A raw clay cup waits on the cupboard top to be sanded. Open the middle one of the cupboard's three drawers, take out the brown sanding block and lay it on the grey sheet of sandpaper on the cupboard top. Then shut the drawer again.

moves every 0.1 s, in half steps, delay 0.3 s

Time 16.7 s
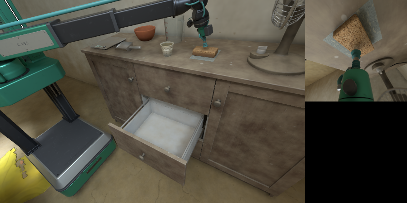C540 R554562424528596495576481562040e517519426

R423516422515494494500
R426526425515494494500
R428534426517494493500
R431542428517494493500
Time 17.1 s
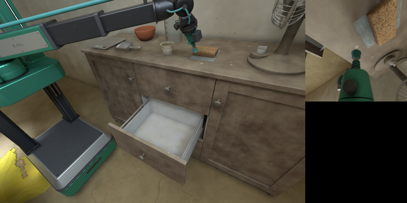C540 R537562406533594509572469562040e499518405

R433548431517494493500
R432556434517494493500
R435560435517494493500
R438564438517494493500
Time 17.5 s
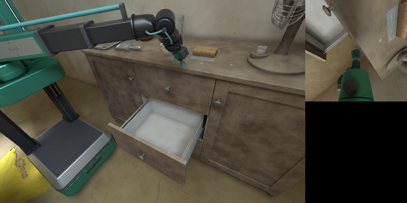C540 R520571389537590524567456560040e477529381

R438568440515494494500
R438568440515494494500
R441568442515494496500
R441570444515494496500
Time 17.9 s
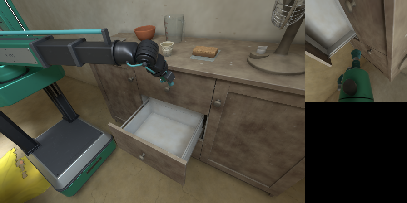C540 R506585375541584536561445557040e462543364

R439572442515494494500
R438572440515496494500
R438572440515496494500
R439570444515494494500
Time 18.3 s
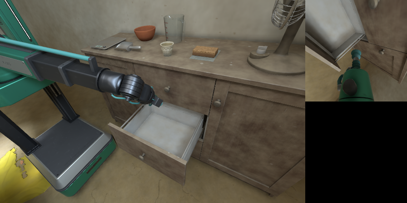C540 R494599364542578547557437553040e453555352

R439574444515494496500
R443578449514494496500
R446586455513494494500
R454590467511496495500
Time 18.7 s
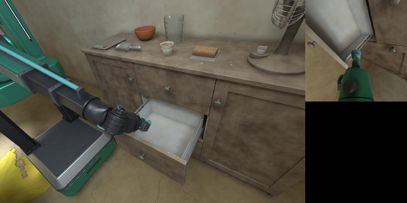C540 R481614351544570557551429548040e440572337

R459596478512496497500
R469600494510496497500
R481598507510496497500
R501570527
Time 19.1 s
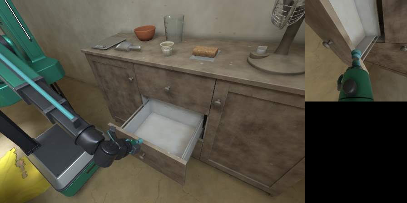C540 R470633343544562565547422542040e430591325

R520534542
R532510556500500500500
R540502564
R551500581
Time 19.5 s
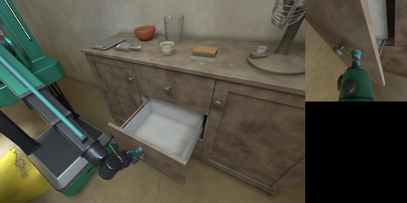C540 R467651346544557569545419539040e428610324

R558500592
R562498599
R562498599
R562500599
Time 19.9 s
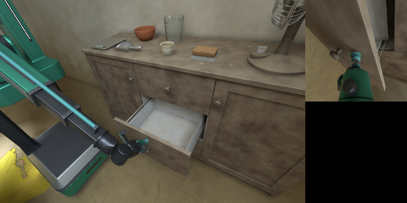C540 R478651363544557569545419538040e438612340

R559500594
R561498593
R561498595
R559498596
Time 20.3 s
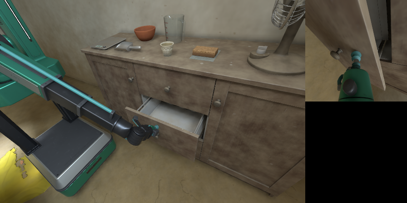C540 R489651381544557569545419538040e446612353

R555500589
R544500569
R532500549
R523500537
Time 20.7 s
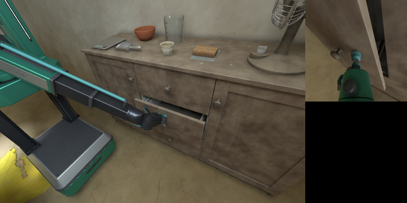C540 R502651401544557569545419538040e458612370

R519498532
R511498518
R506498509
hold
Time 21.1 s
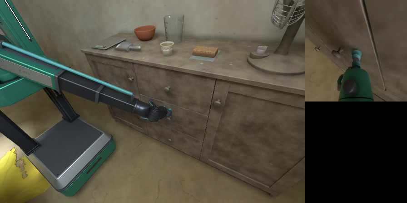C540 R508651411544557569545419539040e465612381

hold
R489490484
R475480461
R463470440
R459468432
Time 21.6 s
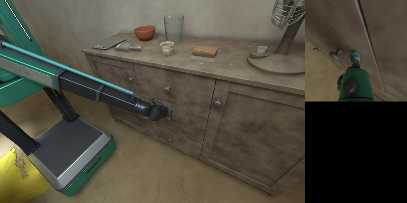C540 R509651412544557569545419538040e466612382

R463470442
R471478454
R484488471
hold
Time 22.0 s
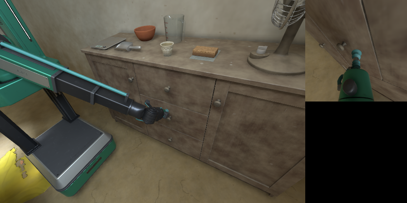C540 R502646402544557569545419539040e459607373

R500500500
hold
hold
hold
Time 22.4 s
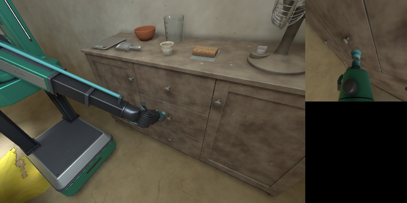C540 R498642395544557569545419538040e455604367

hold
hold
hold
hold
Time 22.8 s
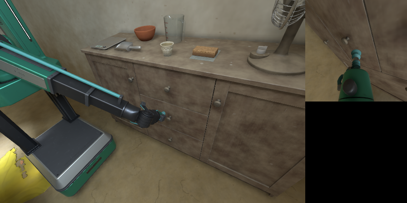C540 R498642395544557569545419538040e455604367

hold
hold
hold
hold
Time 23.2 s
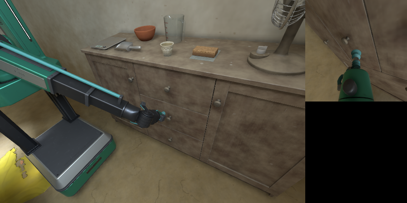C540 R498642395544557569545419538040e455604367

hold
hold
hold
hold
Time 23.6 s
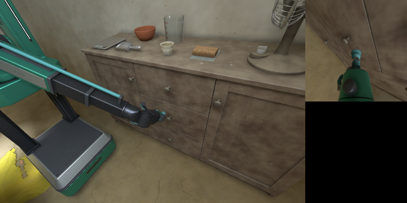C540 R498642395544557569545419538040e455604367

hold
hold
hold
hold
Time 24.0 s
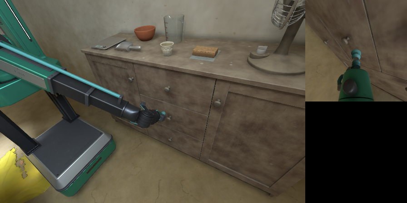C540 R498642395544557569545419538040e455604367

done
